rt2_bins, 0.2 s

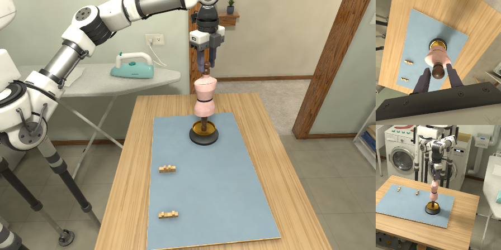R 737 299 339, 1 1 -100, 72 70 1, 40. Base. Camera 728 -407 680, -6 75 -65, 100 7 -2

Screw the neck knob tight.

0 128 128 128 128 128 130 182 128 128 128
